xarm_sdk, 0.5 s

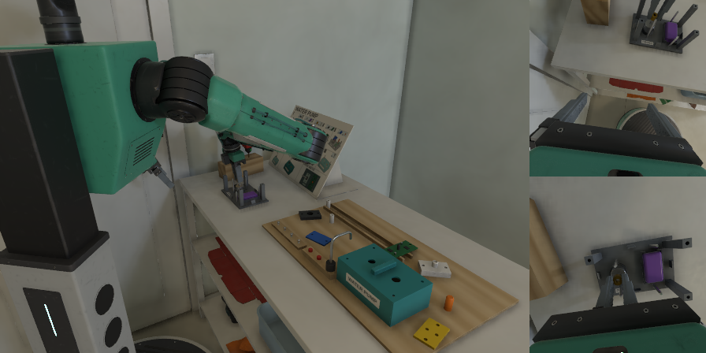R 560 -209 65, 9 -11 -99, -78 -63 0, 16. L 450 35 96, 33 -41 -85, -78 -62 0, 110. Base. Camera -644 -571 610, 90 19 -40, 20 -98 -3
right.set_servo_cartesian([559.5, -209.1, 65.2, -179.8, -8.2, -50.9])
right.set_gripper_position(121)
left.set_servo_cartesian([449.5, 35.2, 96.2, -179.7, -31.7, -51.5])
left.set_gripper_position(850)
base.move(0.0, 0.0, 0.0)

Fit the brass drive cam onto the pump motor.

right.set_servo_cartesian([558.8, -209.6, 58.2, -179.9, -8.2, -50.9])
right.set_gripper_position(1)
left.set_servo_cartesian([449.7, 35.5, 96.1, -179.7, -31.7, -51.5])
